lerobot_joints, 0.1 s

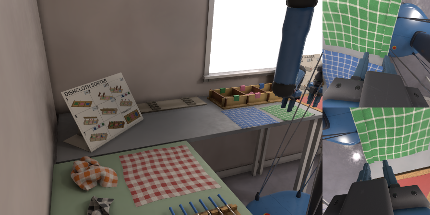R joints 3 -32 123 0 -85 -93, 264 -227 73, 12 -1 -99, 99 0 12, 32. L joints -57 -10 108 -5 -94 -34, 264 -27 72, 11 0 -99, -99 0 -11, 37. Torso joints 787. Base. Camera -765 1124 629, 87 -32 -38, -34 -94 0
{"right_j1.pos": 3.4, "right_j2.pos": -31.7, "right_j3.pos": 123.2, "right_j4.pos": 0.0, "right_j5.pos": -84.8, "right_j6.pos": -93.5, "right_grip.pos": 34, "left_j1.pos": -56.7, "left_j2.pos": -10.3, "left_j3.pos": 108.1, "left_j4.pos": -5.3, "left_j5.pos": -94.3, "left_j6.pos": -33.7, "left_grip.pos": 39, "t1.pos": 787.0, "forward.pos": 0.0, "left.pos": 0.0, "turn_left.pos": 0.0}

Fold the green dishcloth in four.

{"right_j1.pos": -0.7, "right_j2.pos": -25.7, "right_j3.pos": 119.8, "right_j4.pos": -0.3, "right_j5.pos": -90.1, "right_j6.pos": -89.3, "right_grip.pos": 42, "left_j1.pos": -52.3, "left_j2.pos": -5.5, "left_j3.pos": 103.4, "left_j4.pos": -2.7, "left_j5.pos": -95.7, "left_j6.pos": -37.8, "left_grip.pos": 42, "t1.pos": 787.0, "forward.pos": 0.0, "left.pos": -0.2, "turn_left.pos": 0.0}
